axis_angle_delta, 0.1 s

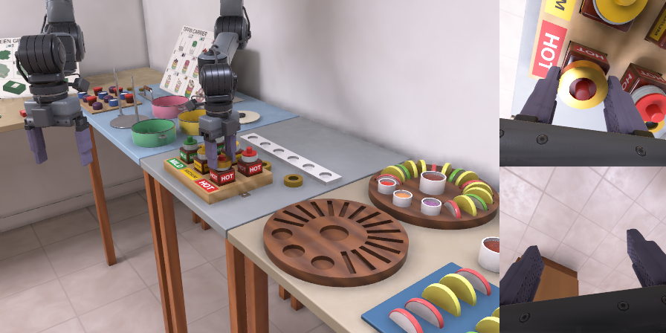R 546 -275 196, 5 0 -100, 50 87 2, 94. L 438 80 87, 0 0 -100, -45 89 0, 50. Base. Camera 1512 -165 573, -87 26 -42, 30 95 -3

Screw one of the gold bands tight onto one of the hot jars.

right position: 0.0 0.0 0.0
left position: -0.1 0.0 -0.1; rotation: 0.03 0.05 -1.00 13.0; gripper: 3.8
base: 0.0 0.0 0.0
